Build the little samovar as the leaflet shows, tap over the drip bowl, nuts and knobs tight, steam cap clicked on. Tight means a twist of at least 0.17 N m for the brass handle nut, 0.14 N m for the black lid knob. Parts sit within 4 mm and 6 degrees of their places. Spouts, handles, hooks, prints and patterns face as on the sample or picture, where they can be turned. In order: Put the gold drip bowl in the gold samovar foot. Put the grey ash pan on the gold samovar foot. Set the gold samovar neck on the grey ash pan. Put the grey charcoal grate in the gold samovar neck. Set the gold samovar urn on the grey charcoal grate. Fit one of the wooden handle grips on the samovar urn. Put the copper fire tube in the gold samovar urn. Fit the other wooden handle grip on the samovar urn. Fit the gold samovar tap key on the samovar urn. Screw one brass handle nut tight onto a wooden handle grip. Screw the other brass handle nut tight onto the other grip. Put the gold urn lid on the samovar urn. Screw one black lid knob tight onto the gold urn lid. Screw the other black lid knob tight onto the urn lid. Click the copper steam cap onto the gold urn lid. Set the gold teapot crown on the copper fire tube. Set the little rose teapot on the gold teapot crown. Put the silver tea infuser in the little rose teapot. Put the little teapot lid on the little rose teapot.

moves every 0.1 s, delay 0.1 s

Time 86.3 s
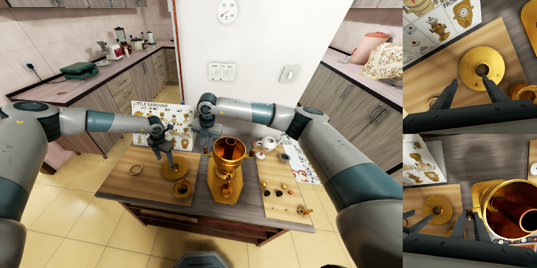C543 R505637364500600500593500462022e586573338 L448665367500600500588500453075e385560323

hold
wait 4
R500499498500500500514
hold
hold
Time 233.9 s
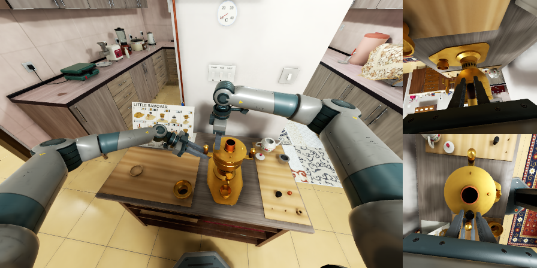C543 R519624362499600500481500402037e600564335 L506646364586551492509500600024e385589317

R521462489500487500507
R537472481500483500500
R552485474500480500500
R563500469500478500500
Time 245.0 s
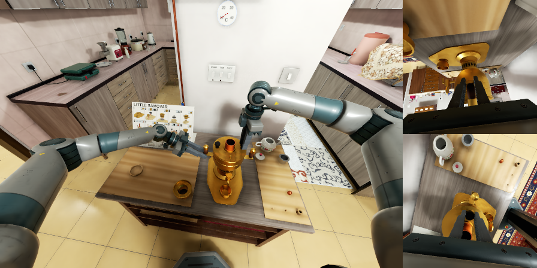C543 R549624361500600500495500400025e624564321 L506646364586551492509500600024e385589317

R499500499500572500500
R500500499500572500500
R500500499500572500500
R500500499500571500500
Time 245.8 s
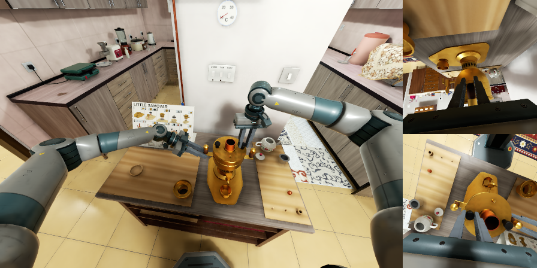C543 R549624361500600500400500505025e624565321 L506646364586551492509500600024e385589317

R500500499500572500500
R500500499500571499500
R500500499499571499500
R500500499499571500500
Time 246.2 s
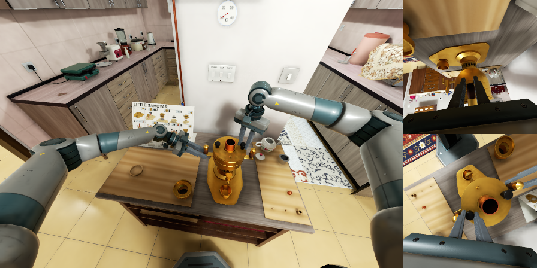C543 R549624361499600500433500575025e624566321 L506646364586551492509500600024e385589317

R500500499499568500500
R500500499499550500500
R500500499499529500510
R500500499499512500508
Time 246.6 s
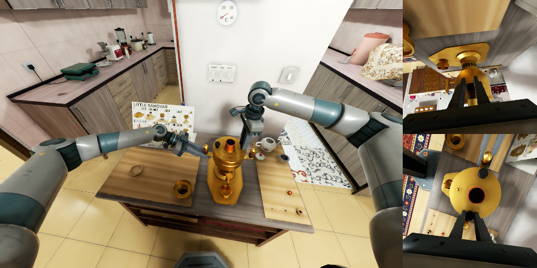C543 R549624361499600500500500600025e624567321 L506646364586551492509500600024e385589317

hold
hold
R500498498500496500500
R500498498500477500500e499497501
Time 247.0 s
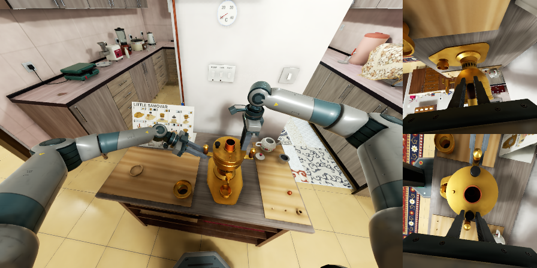C543 R549625361499600499511501599033e624568321 L506646364586551492509500600024e385589317

R500498498501455500500
R499499499501438500500
R499499499501431500500
R500499499500428500500
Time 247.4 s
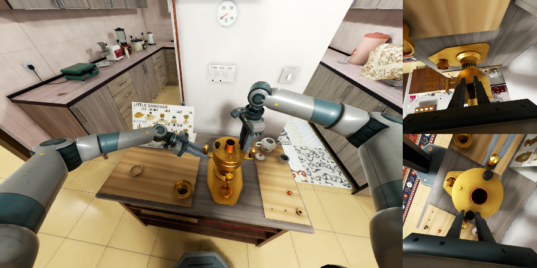C543 R549625360500600500473500596033e624567321 L506646364586551492509500600024e385589317

R500499499500427500500e498496502
R500499499500426500500
R500499499500426500500
R500499499500427500500
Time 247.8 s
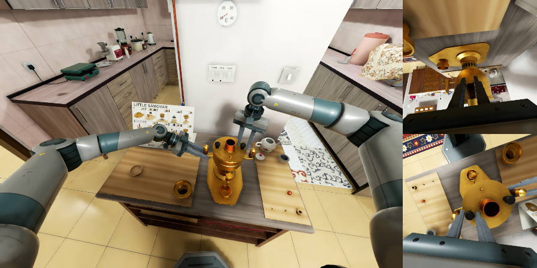C543 R549625360500600500412500548033e624566321 L506646364586551492509500600024e385589317

R500499499500427501500
R499499498500427501500
R500499498500426501500e499497501
R500499498501426500500
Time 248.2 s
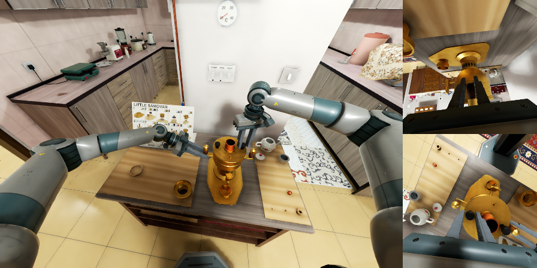C543 R549625361500600499405500470033e624566321 L506646364586551492509500600024e385589317

R500499499501426500500
R499499499500426501500
R499499499500427501500
R500499499500427500500
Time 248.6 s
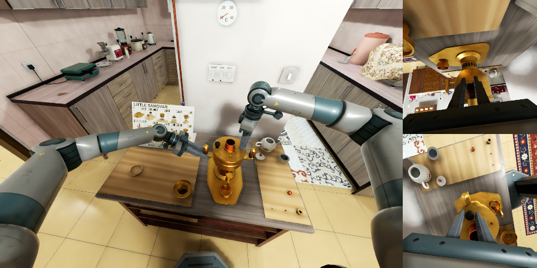C543 R549624360500600500456500410033e624564321 L506646364586551492509500600024e385589317

R500499499500427500500e498496502
R500499499500426500500
R499499499500426500500
R500499499500426501500
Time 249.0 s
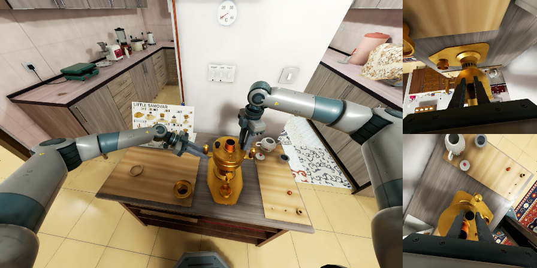C543 R549624360500600499535500406033e624564321 L506646364586551492509500600024e385589317

R500499499500427501500
R500499499500427500500
R500499499501427500500e499497501
R499499499501426500500
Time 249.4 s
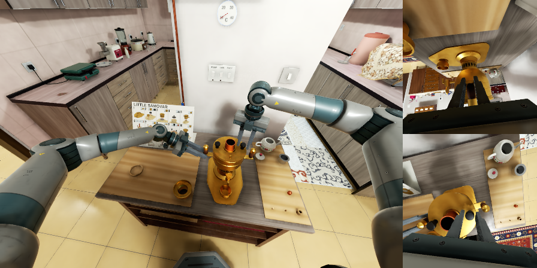C543 R549624360500600499592500460033e624563321 L506646364586551492509500600024e385589317

R500498499501426500500
R500499499500426500500
R500499499500430500500
R500499499500449500500
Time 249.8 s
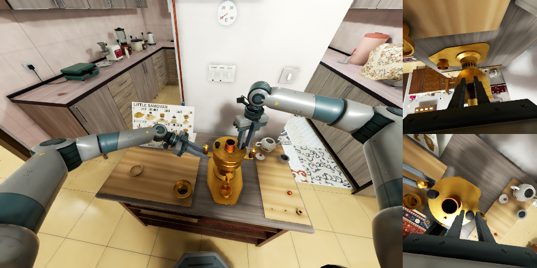C543 R549624361500600500592500540033e625563321 L506646364586551492509500600024e385589317

R499499498500471500500
R500499498500488500500
R500499498500496500467
R500499499
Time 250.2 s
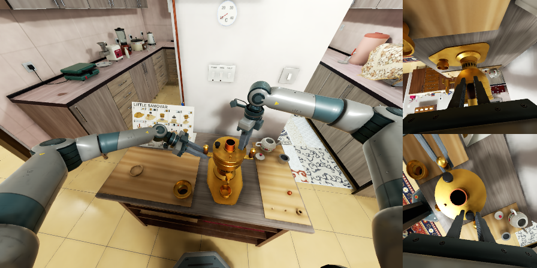C543 R549624360500600500566500575033e624563321 L506646364586551492509500600024e385589317

hold
hold
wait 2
R500499499500523500500
R500499499500545500500
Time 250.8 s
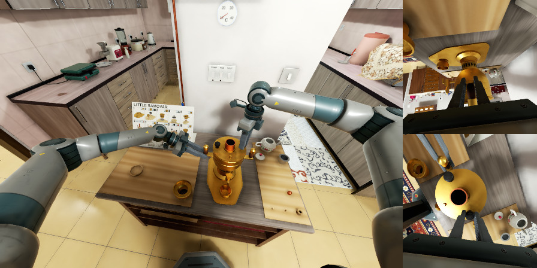C543 R549624360500600499565500576025e624563321 L506646364586551492509500600024e385589317

R500499499500564500500e497500502
R500499499500570500500
R500499499500573500500
R500499499500573500500
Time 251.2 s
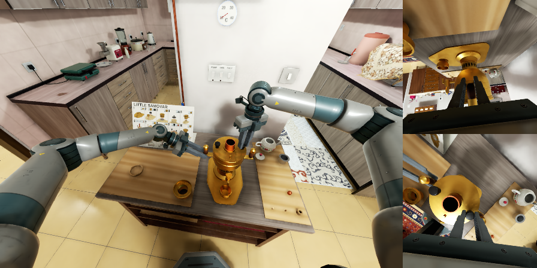C543 R549624360500600500596500529025e625563321 L506646364586551492509500600024e385589317

R500499499500574500500
R500499499500574500500
R500499499499574499500e496500503
R500499499499574500500
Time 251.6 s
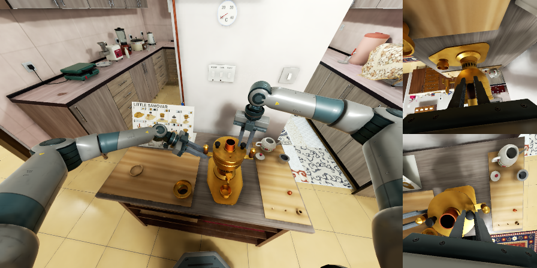C543 R549624360499600500587500451025e625563321 L506646364586551492509500600024e385589317

R500499499499574500500
R500499499500574500500
R500499499499573499500
R500499499499573499500
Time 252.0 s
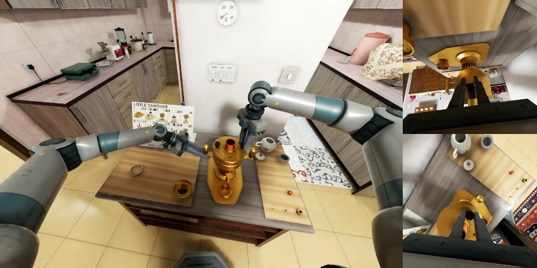C543 R549624361499600500524500403025e625564321 L506646364586551492509500600024e385589317

R500499498499574500500
R500500498500574500500e498502501
R500500498500574500500
R500499498499574500500
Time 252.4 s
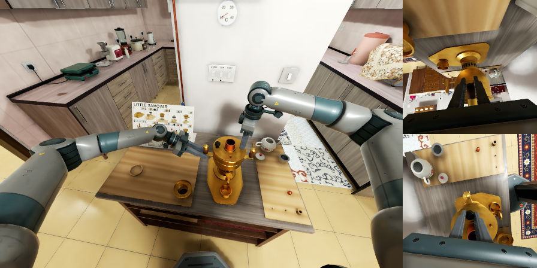C543 R549624361500600500446500416025e624565321 L506646364586551492509500600024e385589317

R500499498499574500500
R500499499499574500500e499501501
R500499499499573500500
R499499499500573500500
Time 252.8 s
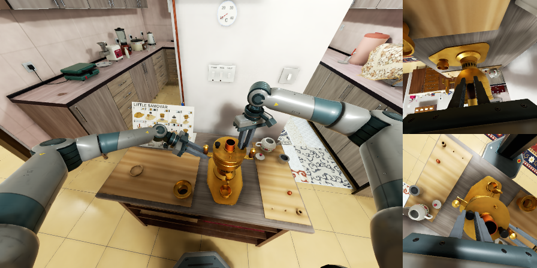C543 R549625360500600500402500481025e624566321 L506646364586551492509500600024e385589317

R499499499500574500500
R499499499500574500500
R500499499500574500500
R500499499500574500500
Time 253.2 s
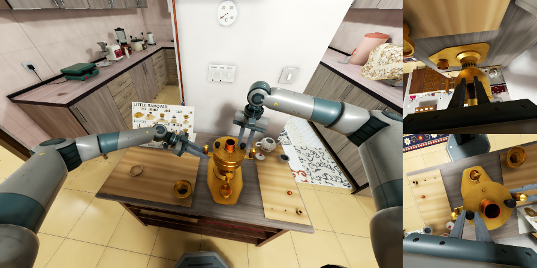C543 R549625361500600500419500558025e624566321 L506646364586551492509500600024e385589317

R500499499500574500500e498503501
R500499498500570500500
R499499498500551500500
R499499499500529500510
